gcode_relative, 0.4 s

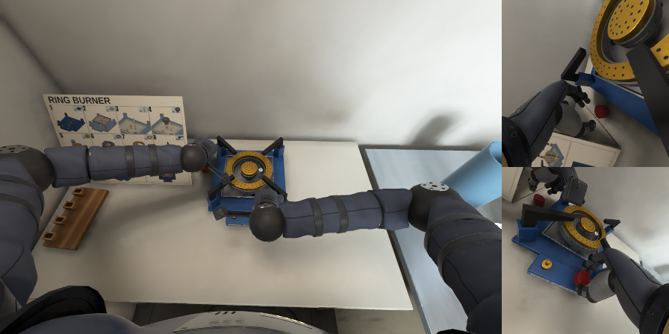R 393 4 59, 0 0 -100, 100 -3 0, 24, tips 15 27 124, 23 66 125, 6 65 125, -10 43 56, -22 42 51. L 571 221 55, 16 43 -89, -93 36 0, 36, tips 15 -21 124, 23 -73 126, 6 -72 126, -10 -41 66, -21 -39 60. Base. Head 6 54. Camera 123 8 672, 58 6 -81, 10 -100 0

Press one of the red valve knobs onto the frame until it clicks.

T1 G91 G1 X0.3 Y0.2 Z-3.8 A0.0 B0.0 C0.0 S6.6
T1 M100 (thumb) 3.5 28.1 -17.3
T1 M100 (index) -1.9 -14.6 -7.0
T1 M100 (middle) -0.9 -13.6 -7.0
T1 M100 (ring) 0.3 -0.5 1.3
T2 G91 G1 X0.0 Y0.0 Z0.0 A0.0 B0.0 C0.0 S36.0
